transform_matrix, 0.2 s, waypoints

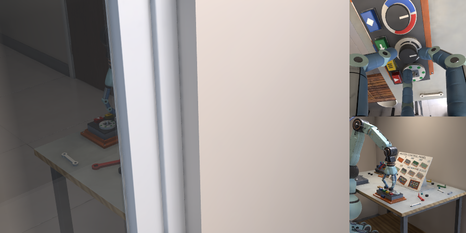R 129 -355 87, -2 0 -100, 72 -69 -2, 39, tips 0 -28 146, 24 14 146, -24 14 146. Base. Camera 1582 -1351 905, -69 58 -44, 66 75 -4
matrix: 0.692 0.722 -0.018 0.129 0.722 -0.692 0.004 -0.355 -0.009 -0.016 -1.000 0.087; gripper: 0.039; thumb: 0.000 -0.028 0.146; index: 0.024 0.014 0.146; middle: -0.024 0.014 0.146
base: 0.000 0.000 0.000

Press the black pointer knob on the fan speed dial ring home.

matrix: 0.692 0.722 0.001 0.110 0.722 -0.692 0.000 -0.359 0.001 0.001 -1.000 0.092; gripper: 0.040
